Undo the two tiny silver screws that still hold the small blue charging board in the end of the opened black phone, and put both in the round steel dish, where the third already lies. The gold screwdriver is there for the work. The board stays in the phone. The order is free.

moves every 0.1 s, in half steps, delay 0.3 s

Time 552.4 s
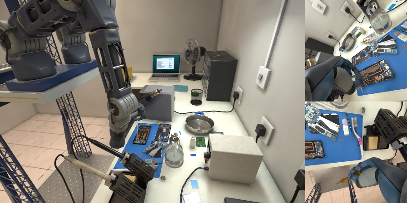C527 R454603368454561565510576435000t520536602i520549606m504540603r491532550e451475370 L470607404485599502405486474000t515469590i516458592m505463556r492465551e451476413

R521464493480482475500 L463510497471462524500
R521466495478480475500 L463512495469462525500
R522468497478480473500 L463512495469462525500
R522470501480480471500 L463512493469462525500
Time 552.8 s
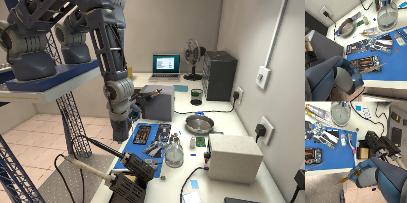C527 R459597365458575552529565429000t520536602i520549606m504540603r491532550e449467374 L464608403473594479417466456000t515469590i516458592m505463556r492465551e457476421

R523472505478480471500 L464514491469462523500
R526478512478478471500 L464516491471462522500
R527484518478478471500 L467516493471462522500
R526490525476478471500 L467516493471464520500
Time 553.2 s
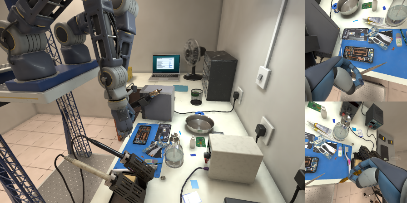C527 R465590363471591531554542427000t520536602i520549606m504540603r491532550e448458386 L455611400468578446443439445000t515469590i516458592m505463556r492465551e471487444

R527496532475478469500 L466518491473466520500
R528502540477478469500e524538583 L468520490475468520500
R527510545477476469500e526550579 L468522490474470518500
R523514545480472471500e522556566 L471524492478472517500
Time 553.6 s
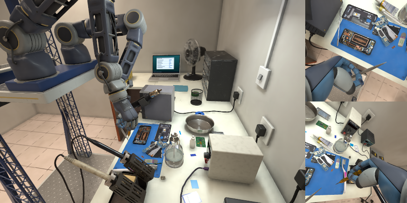C527 R472587367488599510572515432000t520536602i520549606m504540603r491532550e451460401 L448614397475559423470420448000t515469590i516458592m505463556r492465551e476506467

R518518542484468476500e519558548 L473526492480476515500
R513520536489462481500 L477528491482478513500
R507522531492458487500 L479532493486480512500
R499522524497458492500 L483532496489486508500
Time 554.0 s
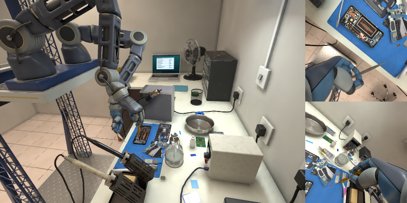C527 R478589375508600496583491445000t520536602i520549606m504540603r491532550e454468413 L443618395485544411490410457000t515469590i516458592m505463556r492465551e474523481

R495520519499458496500 L490528499494494503500
R492520515500458498500 L496516501498498502500
R494518513500458500500 L498504500
R494514511500458500500
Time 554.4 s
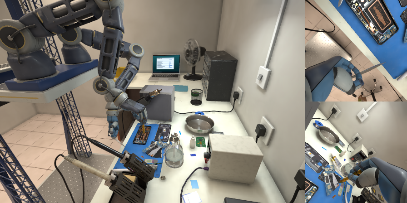C527 R480594382519598494594480473000t520536602i520549606m504540603r491532550e458478415 L439624393495532405503405468000t515469590i516458592m505463556r492465551e466540491

R493512509500460500500 Lt499497498m500500501
R495510509500460500500e505526491
R495508507500462500500
R495506507502464500500
